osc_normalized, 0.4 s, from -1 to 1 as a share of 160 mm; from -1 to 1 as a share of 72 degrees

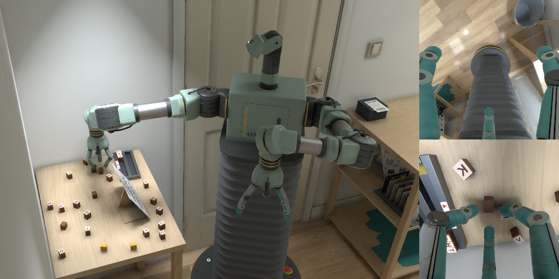R -7 -689 50, 0 0 -100, -18 -98 0, 37, tips 0 -27 147, 23 13 146, -23 14 147. L 487 21 358, 0 0 -100, 50 -87 0, 142, tips 0 82 147, 71 -41 147, -71 -41 147. Base. Camera 1648 -18 1361, -82 -10 -56, -14 99 4

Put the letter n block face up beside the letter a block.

[-0.001, 0.007, -0.104, 0.001, 0.001, -0.046, 0.48, 0.000, 0.000, 0.000, 0.000, 0.000, 0.000, 0.000, 0.000, 0.000, 0.000, 0.000, 0.000, 0.000, 0.000, 0.000, -1.00, 0.000, 0.000, 0.000, 0.000, 0.000, 0.000, 0.000, 0.000, 0.000, 0.000, 0.000, 0.000]
